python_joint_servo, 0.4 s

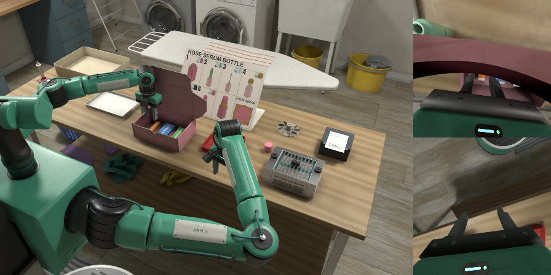R joints 64 68 -50 113 -92 108 -128, 502 -397 112, -2 2 -100, 18 98 1, 70. L joints 90 16 -86 67 89 -93 49, 712 67 84, 0 -1 -100, -4 -100 1, 34. Torso joints 511. Base. Camera -312 -745 1045, 68 35 -65, 46 -89 -1
right.servo_j([1.120, 1.191, -0.879, 1.974, -1.598, 1.880, -2.231])
right.gripper.move(0.070)
left.servo_j([1.573, 0.287, -1.504, 1.175, 1.550, -1.625, 0.850])
left.gripper.move(0.034)
torso.move(0.511)
base.move(0.000, 0.000, 0.000)

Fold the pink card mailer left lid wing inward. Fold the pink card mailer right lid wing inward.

right.servo_j([1.485, 0.998, -1.175, 1.782, -1.493, 1.878, -1.851])
right.gripper.move(0.030)
left.servo_j([1.666, 0.359, -1.460, 1.225, 1.611, -1.693, 0.465])
left.gripper.move(0.030)
